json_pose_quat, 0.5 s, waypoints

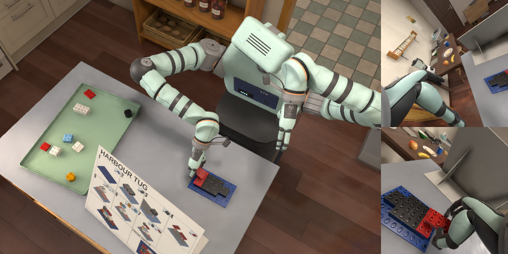R 506 -42 64, -3 10 -99, 100 -8 -4, 16, tips 14 19 91, 14 58 92, 5 37 53. L 382 159 334, 0 0 -100, -91 -42 0, 81, tips 13 10 103, 18 -89 104, 3 -90 105. Base. Camera 945 186 1199, -44 -26 -86, -51 86 0
{"right": {"position": [0.506, -0.042, 0.064], "rotation": [0.045, -0.736, -0.676, -0.021], "gripper": 0.016, "thumb": [0.014, 0.019, 0.091], "index": [0.014, 0.058, 0.092], "middle": [0.005, 0.037, 0.053]}, "left": {"position": [0.382, 0.159, 0.334], "rotation": [0.001, 0.842, -0.539, 0.001], "gripper": 0.081, "thumb": [0.013, 0.010, 0.103], "index": [0.018, -0.089, 0.104], "middle": [0.003, -0.090, 0.105]}, "base": [0.000, 0.000, 0.000]}

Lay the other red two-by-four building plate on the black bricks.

{"right": {"position": [0.516, 0.040, 0.056], "rotation": [0.056, -0.706, -0.705, -0.026], "gripper": 0.001, "thumb": [0.015, 0.029, 0.088], "index": [0.016, 0.047, 0.088]}, "left": {"position": [0.382, 0.160, 0.334], "rotation": [0.004, 0.843, -0.538, 0.001]}}
